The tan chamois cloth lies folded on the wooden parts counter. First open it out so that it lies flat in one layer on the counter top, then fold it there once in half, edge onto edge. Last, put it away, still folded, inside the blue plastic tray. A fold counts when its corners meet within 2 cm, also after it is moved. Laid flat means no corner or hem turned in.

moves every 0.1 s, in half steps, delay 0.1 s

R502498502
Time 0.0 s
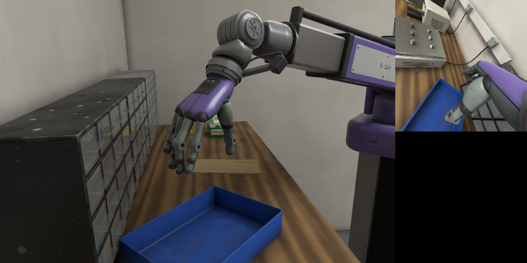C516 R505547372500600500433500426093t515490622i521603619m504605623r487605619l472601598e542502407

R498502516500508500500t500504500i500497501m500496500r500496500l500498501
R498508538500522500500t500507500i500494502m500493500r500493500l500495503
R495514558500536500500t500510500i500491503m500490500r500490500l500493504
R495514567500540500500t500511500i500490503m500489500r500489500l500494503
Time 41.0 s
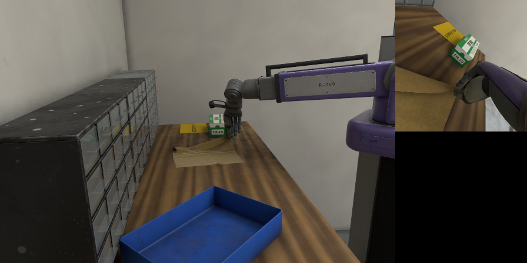C516 R530594559501600499500501600000t515540623i521558622m503550624r488548620l472550606e555540519

R500530510i500502501
R499514504
hold
Ri500498499
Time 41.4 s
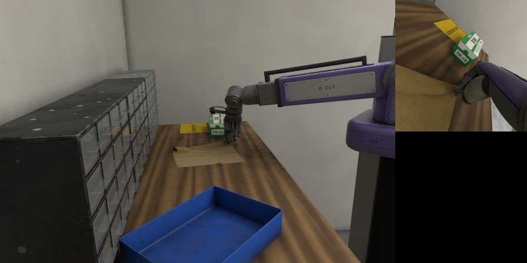C516 R530600561501600500499500600000t515540623i521561622m503550624r488548620l472550606e556545521

Ri500496499
Rt500500499i500495499m501506500r500507500l500504501
Rt499496498i500499500m501512500r500511500l499510502
Rt499492498i500504501m501512498r500511500l500511502
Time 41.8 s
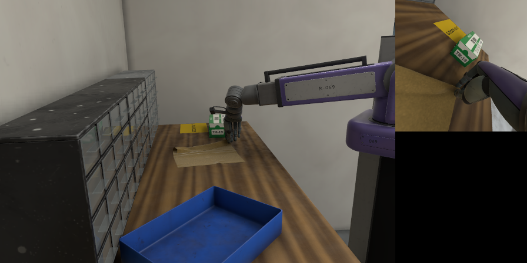C516 R530600561500600500499500600000t516540623i521557622m504552624r488551620l472552606e556545521

Rt499489499i500509502m500513499r500509500l500512501
Rt500489500i500511501m500510499r500509500l501512500
Rt500489500i500511500m500510500r500512500l500512500
Rt501491500i500509500m500507500r500509500l500511500
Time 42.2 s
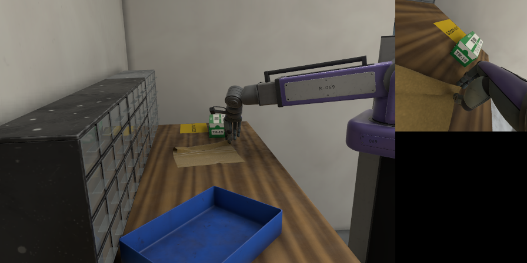C516 R530600561500600500499500600023t515529622i521566623m504568623r488563620l472567608e556545521

Rt500494500r500508500
hold
hold
hold
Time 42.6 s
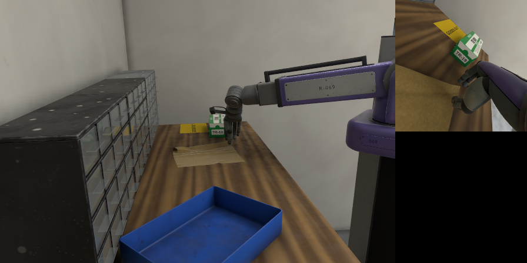C516 R530600561500600500499500600036t515522622i521573623m504573623r488572620l472575608e556545521

R500498500506500501500
R500498500514500501500
R500498500518500502500
R498496498520500500500
R495494493524500501500
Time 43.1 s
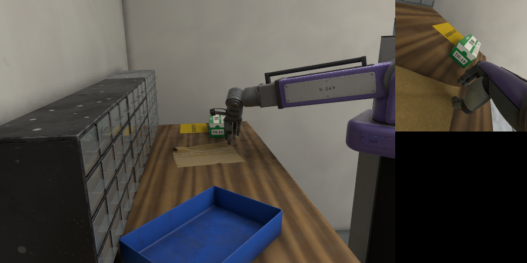C516 R530599562500600507499493600036t515522622i521573623m504573623r488573620l472575608e556547519

R494494489529500500500
R492492482531500501500
R490490479531500501500
R487488475531500501500
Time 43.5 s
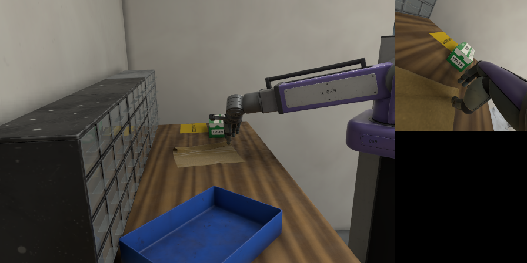C516 R529598561500597524499476597036t515522622i521573623m504573623r488573620l472576608e556551512

R487488475529500500500
R487492477518500500500
R490496481510500500500
R492498488
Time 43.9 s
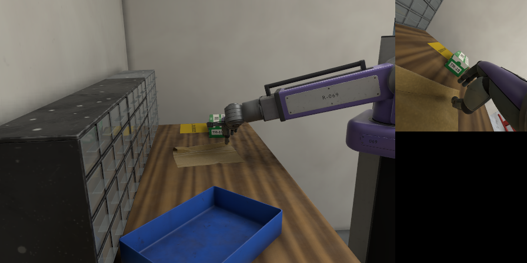C516 R527596557499591542499458591036t515522622i521573623m504573623r488573620l472576608e554555503

hold
hold
hold
R508506508496502501500
R515512518492506500500
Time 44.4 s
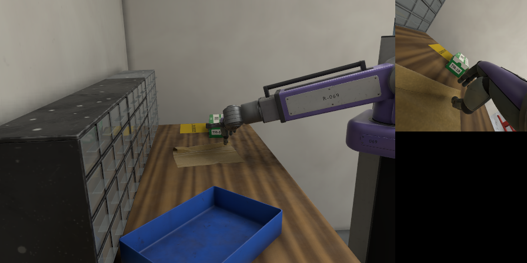C516 R526596555499590543499457590036t515522622i521573623m504573623r488573620l472576608e553556501

R515516518
R508516512
R504510511
R502504517
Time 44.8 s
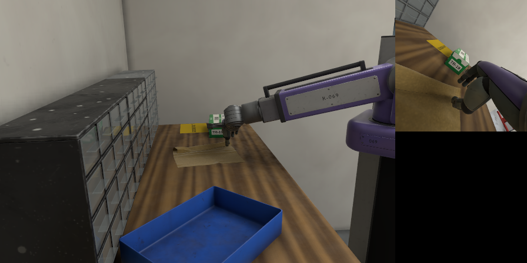C516 R528598558500592539502461592036t515522622i521573623m504573623r488573620l472576608e554557505

R502500521
R500498520
R498498520
R500498520
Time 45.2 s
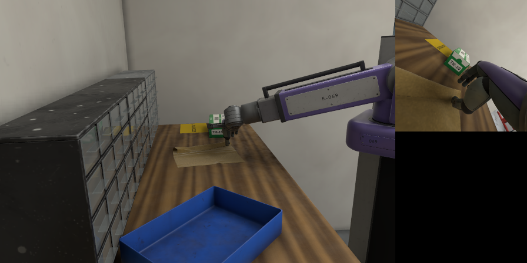C516 R528599562501592539502461592036t515522622i521573623m504573623r488573620l472576608e554557508

R500500520
R500498520
R500498518
R500498520
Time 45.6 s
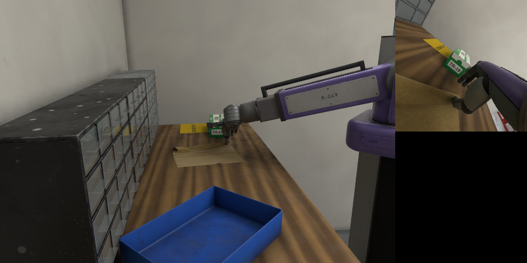C516 R528599566501592539502461592036t515522622i521573623m504573623r488573620l472576608e553557511

R500500520500504500500
R499500522500506500500
R500498520500508500500
R500498520502508500500
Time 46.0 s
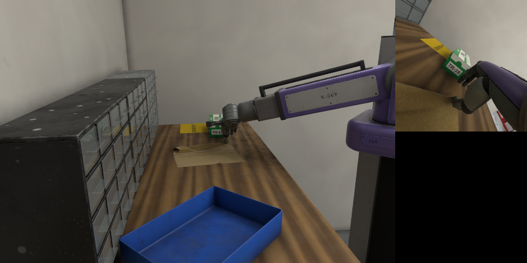C516 R528600570501592539504461592036t515522622i521573623m504573623r488573620l472576608e552558515

R500498520502508500500
R501500523500508500500
R501498523500508500500
R500498520500506500500
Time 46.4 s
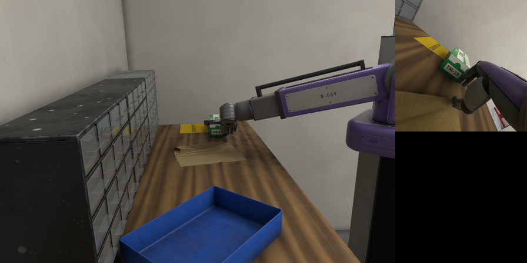C516 R528599574503592540508460591036t515522622i521573623m504573623r488573620l472576608e549558518

R499498512500504500500
hold
hold
hold
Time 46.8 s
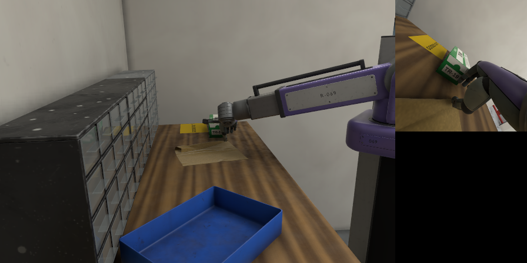C516 R528599578505592539511461591036t515522622i521573623m504573623r488573620l472576608e548558521

R498484498
R495470493
R484464480498496500500
R469470464494492499500
R454476451486484499500
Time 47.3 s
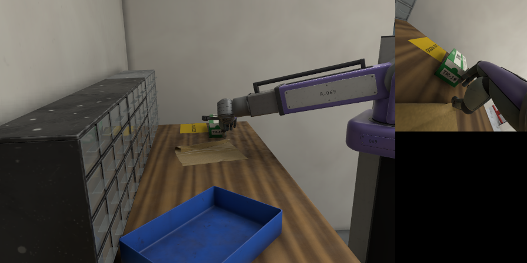C516 R527596577505592539511461591036t515522622i521573623m504573623r488573620l472576608e547554520

R444484440480478498500
R441490436476474499500
R437498433476472499500
R439504435476472499500
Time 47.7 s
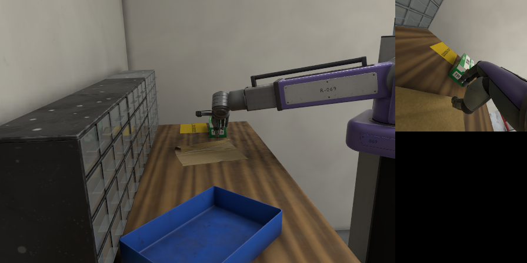C516 R517592565502596528498472596036t515522622i521573623m504573623r488573620l472576608e543548515

R440510438476474499500
R447512443478478499500
R454512449482482500500
R462512459490488500500
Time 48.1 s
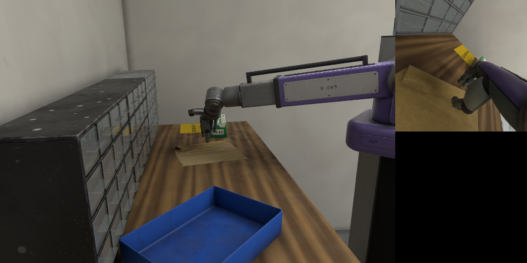C516 R506594554499599515483485597036t515522622i521573623m504573623r488573620l472576608e537544511

R470508469
R484504480
hold
hold
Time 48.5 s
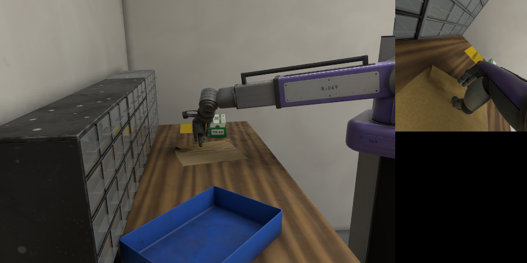C516 R499596546499600509476491597036t515522622i521573623m504573623r488573620l472576608e533545508

hold
R482498496513502505500
R465498490527502508500
R451500483537502510500
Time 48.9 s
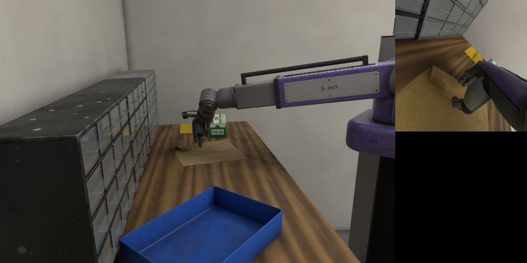C516 R498596546498599511477489597036t515522622i521573623m504573623r488573620l472576608e533545507

R449502482539502511500
R451506483533502509500
R458512487523502507500
R473518492
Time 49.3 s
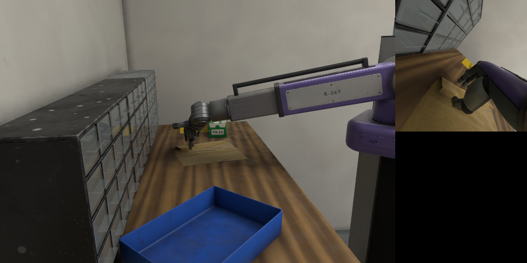C516 R488596544492594534480465592036t515522622i521573623m504573623r488573620l472576608e525554497

R488520499504500501500
R496514509
R496504518
R493498523
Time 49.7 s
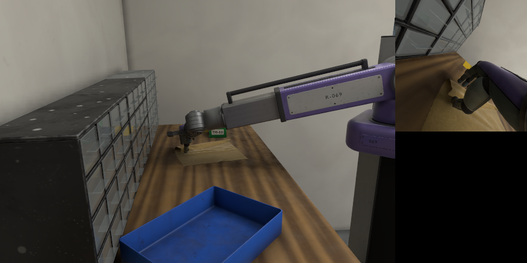C516 R484600544491592539481460590036t515522622i521573623m504573623r488573620l472576608e521559496

R493498523
R493498523
R495498523
R494498525
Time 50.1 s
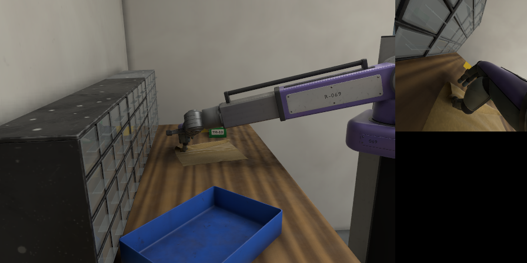C516 R483600549491592539480460590036t515522622i521573623m504573623r488573620l472576608e520559500

R493498523
R493498523
R493498523
R493498523
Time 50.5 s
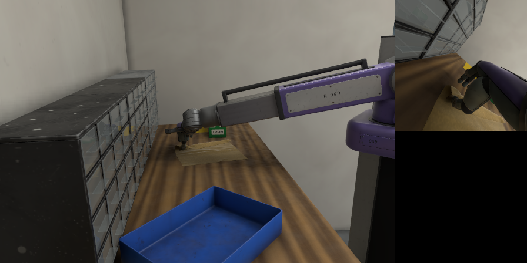C516 R481600553491592539480460590036t515522622i521573623m504573623r488573620l472576608e518559504

R493498523
R493498523
R493498521
R495498521
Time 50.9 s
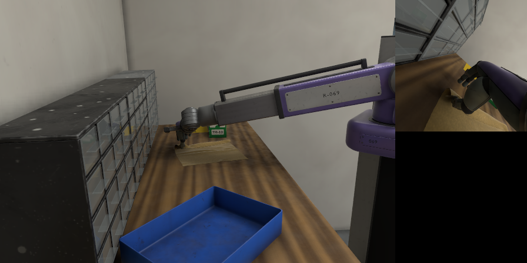C516 R479600558491592539480460590036t515522622i521573623m504573623r488573620l472576608e516559508

R495500521
R495500523
R493498521
R493498521
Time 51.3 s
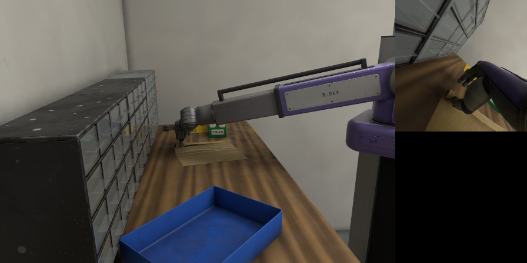C516 R478600562491592539481460590036t515522622i521573623m504573623r488573620l472576608e515559512

R493498521
R495498523
R495498523
R495498521
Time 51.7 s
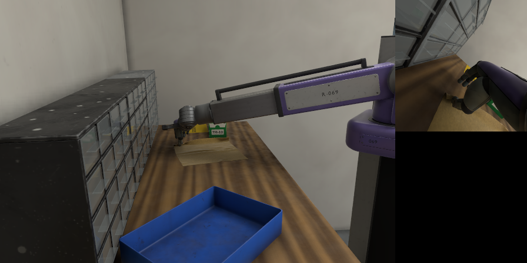C516 R477600567491592539480460590036t515522622i521573623m504573623r488573620l472576608e514559516

R494498519
R497498512
hold
hold
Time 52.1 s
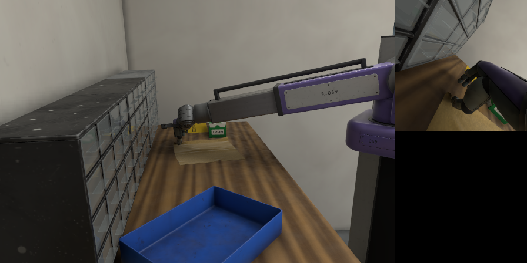C516 R476600571491592539481461590036t515522622i521573623m504573623r488573620l472576608e512559519

hold
R497498503
R492498508500496500500
R491498512
R491498512502494500500
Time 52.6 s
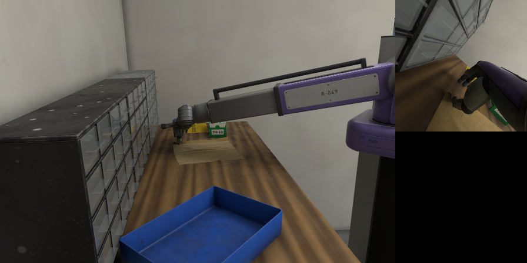C516 R475600572491592539480460590036t515522622i521573623m504573623r488573620l472576608e512559520

R492496510
R492496510500494500500
R492498510500494500500
R491498512500494500500
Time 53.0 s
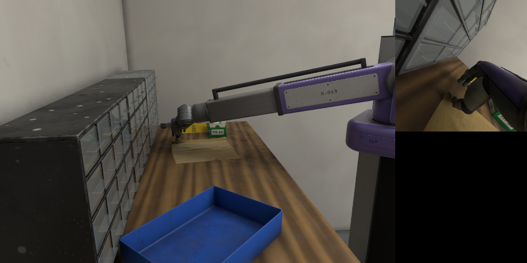C516 R473600574490592539477460589036t515522622i521573623m504573623r488573620l472576608e511559522

R491498512500494502500
R491498514500492502500
R493498513500492500500
R493496513500494500500
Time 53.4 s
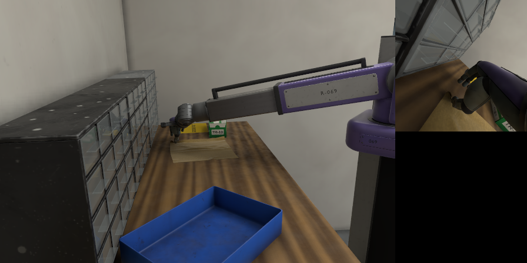C516 R471600576488592538474460588036t515522622i521573623m504573623r488573620l472576608e511559525

R496484507500496500500
R499470504498496500500
R503462497491490494500
R504466491482482490500
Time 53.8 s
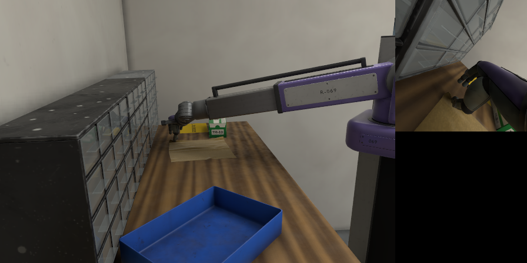C516 R470597579487592537470461587036t515522622i521573623m504573623r488573620l472576608e511557528

R509476479476476487500
R510486474476472487500
R511496470476472487500
R509502469474474486500
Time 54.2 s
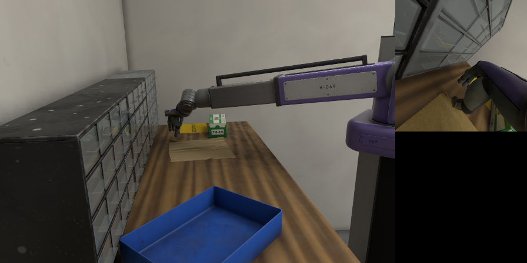C516 R471593575490597523455475586036t515522622i521573623m504573623r488573620l472576608e515548531

R508510473474476486500
R507512479478478489500
R505510489485484493500
hold
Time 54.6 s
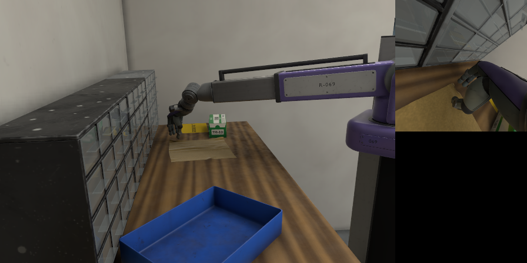C516 R473595570496600506440493579036t515522622i521573623m504573623r488573620l472576608e517544536

hold
hold
R502500490502514502500t500504500i500496500m500497500r500495500l500496500
R502504482503528503500t500507500i500492500m500494500r500492500l500493500
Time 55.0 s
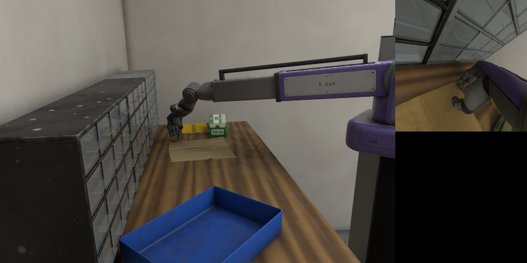C516 R473596569498600502437497578036t515522622i521573623m504573623r488573620l472576608e517544537

R500510480505536503500t500510500i500489499m500491500r500494500l500490500
R500514484505536503500t500504500i500494500r500494500l500494500
R500518490504532501500t500503500i500495499r500495500l500495500
R499518494504524501500t500503500i500498500m500497500
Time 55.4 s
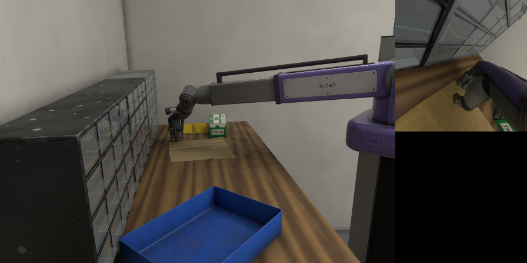C516 R473597566496600506454493589019t515530622i521564623m504565623r488566620l472566608e514546530

R500512498502514500500
Rt500501499i500501500m499500500
R502502498t501506498i500497499m500498499
R500506498t500499500i500501500m500501500
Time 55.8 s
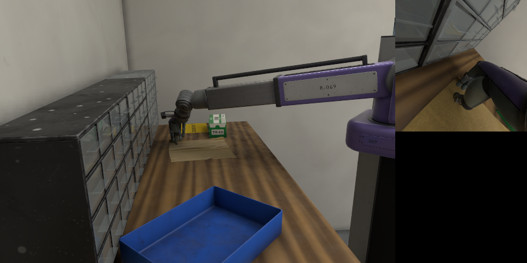C516 R473600566497600507465492593015t515532622i521562623m504562623r488562620l472564608e511549528

R500510498t500503500i500498500m500499500
R500508498t500504499i500498500m500499500
hold
Rt500504499i500497500
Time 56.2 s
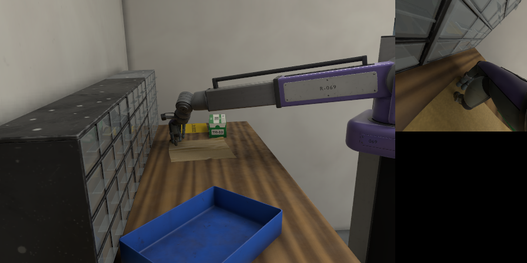C516 R473602566497600507464492593013t515534621i521561622m504562622r488562620l472564608e511550528

Rt500496502i500502501m500500501
hold
hold
R499498504498502500500t500495501i500504501m500503500r500503500l501503500
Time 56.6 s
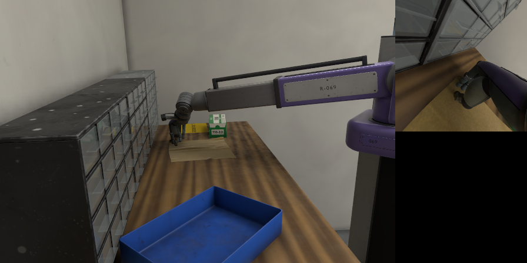C516 R473602566497600507464492593011t515535622i521561622m504561623r488562620l472564608e511550528

R498500510496500499500t499491500i500507500m500507499r500507500l501506500
R497500512496500499500t499486500i500511501m500510500r500508500l501507500
R498500508t500483499i500513500m500511500r500511500l500511500
R499500506498500498500t500480499i500513500m500511500r500510500l500511499
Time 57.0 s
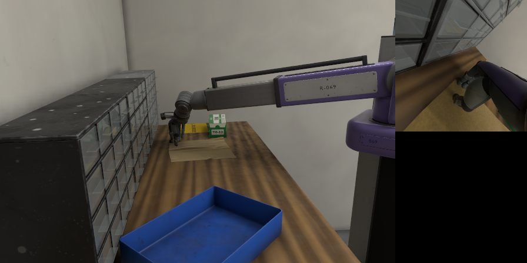C516 R472602567497600505465494593028t515527621i521569624m504569623r488569620l473570608e510550530

R499500506t500479499i500511499m500511500r500511500l499512498
R499498506498500500500t500479498i500510499m500512500r500512500l500510498
R499498506t500483498l500508498
R499498506t500489499i500504500
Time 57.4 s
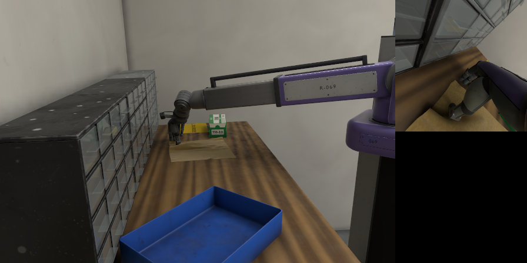C516 R472602568498600504465496593065t515503620i521583623m504583623r488583620l472584606e509550531

R497498505500500500500t500506501
R497498505t500511502
R499498506t500511502
R499498506t500507502
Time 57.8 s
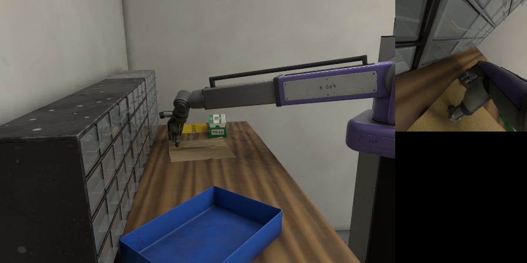C516 R471602570498600504465496593068t515503621i521586623m504586623r488586620l473587605e508550533

R499498506498500500500t500505501
R499500506
R499500506
hold
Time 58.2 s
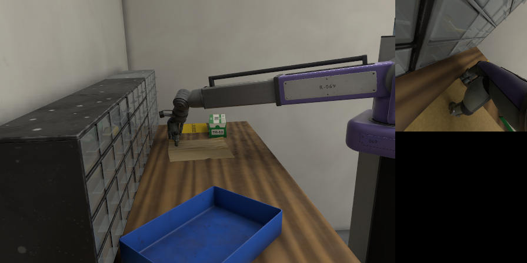C516 R471602571499600502465497593062t515509622i521586623m504586623r488586620l473587605e508549535

hold
hold
R500492498
R500486498
R500478500502496500500t499500500
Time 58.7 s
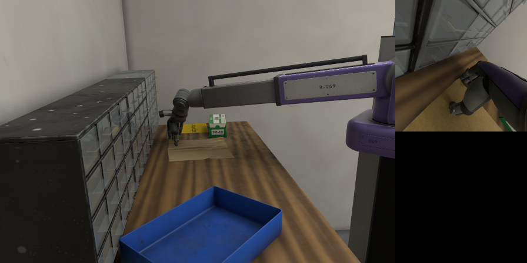C516 R471602571499600502465497593061t515510622i521586623m504586623r488586620l473587605e507549535

R502474500502490500500t500499500
R502480500t500498500
hold
hold
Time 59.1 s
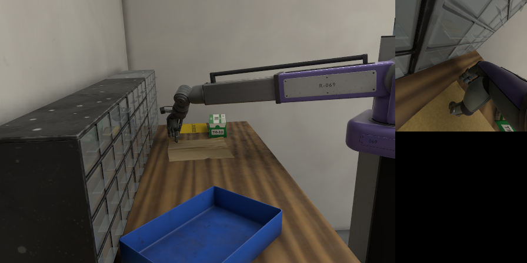C516 R471598572498600503461496592061t515510622i521586623m504586623r488586620l473587605e509546535

hold
R496494507500492500500t500504500i500497500m500496500r500498500l500497501
R492492517500484500500t500507500i500494500m500493500r500494500l500494502
R490490525500478500500t500511500i500491500m500490500r500491500l500491502
R492492525500476500500t500510500i500489500m500489500r500489499l500490502
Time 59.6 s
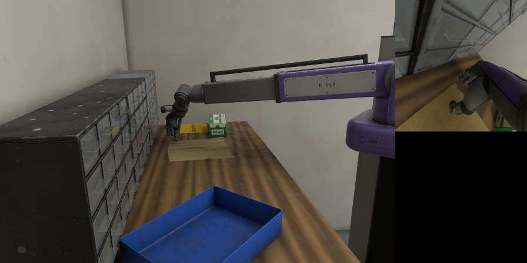C516 R469597574498600503454497589053t515513622i521582623m504581623r488583620l472583606e509545537

R491490523500478500500i500495500m500495500r500495499l500496501
R491492521500482500500t500504500i500497500m500496500r500495500l500497500
R495494513500488500500t500494500i500497500m500499500l500498500
Rt500499499i500494499m500497499
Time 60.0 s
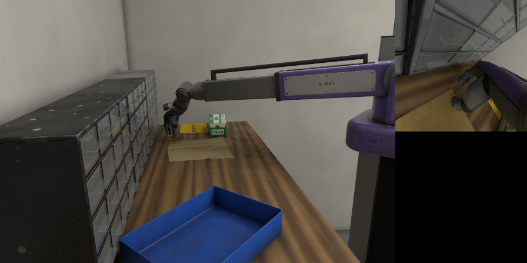C516 R468596579499600503443497582037t515522622i521575623m504573623r488574619l472576607e509544544

Rt500497500i500498500m500499500r500499500
Rt500503500
Rt500502500i500501500
Rt500508499i500497500m500498500
Rt500503500i500501500m500501500
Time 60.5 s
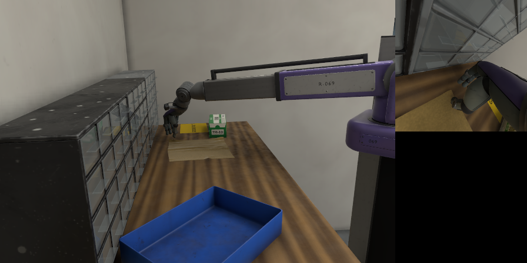C516 R468596579498600503441497581037t515520622i521572623m504572623r488573620l472574607e510544545

Ri500501500m500501500l500499500
Rm500501500
R503498497
Rl501499500
hold
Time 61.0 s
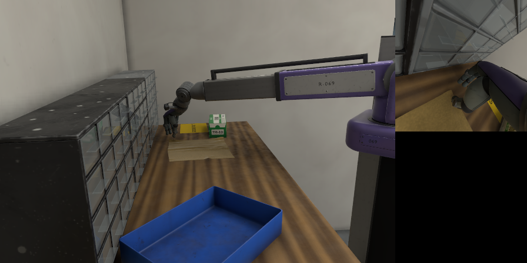C516 R468596579498600503441497581034t515523622i521572623m504572623r488573620l472573607e510544545

hold
R499512496493504496500
R499524494488506491500
R499530494489504493500
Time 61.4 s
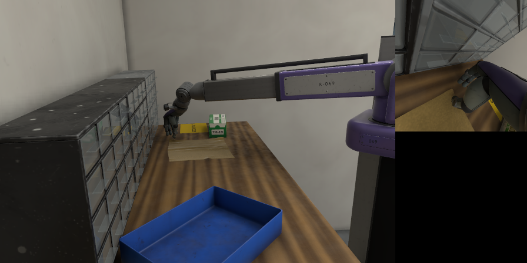C516 R468598578500600500443500582034t515523622i521572623m504572623r488573620l473573607e509544545

R499524496495502497500
R501514496
hold
R502498498
